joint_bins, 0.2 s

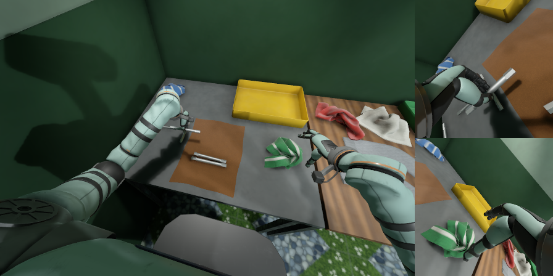R joints 13 44 -13 134 49 -84 54, 449 -221 942, 29 7 -96, 93 23 29, 81, tips 13 -10 103, 18 89 104, 3 90 105. L joints 32 29 -15 101 62 -115 68, 509 236 858, -22 -1 -98, -97 -6 22, 9, tips 13 -28 104, 17 -50 105, 4 -50 105. Torso joints 264. Base. Head 14 49. Camera 121 19 1381, 56 16 -81, 25 -97 -3

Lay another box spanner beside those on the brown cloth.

128 128 128 128 128 128 128 255 128 128 128 128 128 128 128 128 128 129 117 118 136 133 108 146 0 128 128 128 128 128 128 128 128 128 128 128 128 128 128 128
